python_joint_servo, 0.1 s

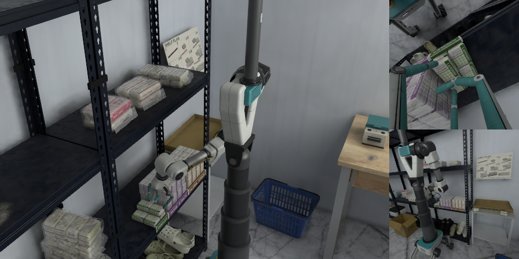R joints 17 6 -74 90 4 -84 43, 397 101 754, 26 0 -97, 83 51 23, 79, tips 0 -49 199, -31 -18 157, -45 26 199. Torso joints 532. Base. Camera -558 1463 2117, 41 -77 -49, -88 -47 0
arm.servo_j([0.299, 0.112, -1.285, 1.572, 0.064, -1.474, 0.746])
arm.gripper.move(0.079)
arm.move_thumb(0.000, -0.049, 0.199)
arm.move_index(-0.031, -0.018, 0.157)
arm.move_middle(-0.045, 0.026, 0.199)
torso.move(0.532)
base.move(0.000, 0.000, 0.000)

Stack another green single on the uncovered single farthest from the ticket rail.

arm.servo_j([0.297, 0.114, -1.283, 1.590, 0.063, -1.492, 0.746])
arm.gripper.move(0.078)
arm.move_thumb(0.000, -0.050, 0.200)
arm.move_index(-0.031, -0.017, 0.157)
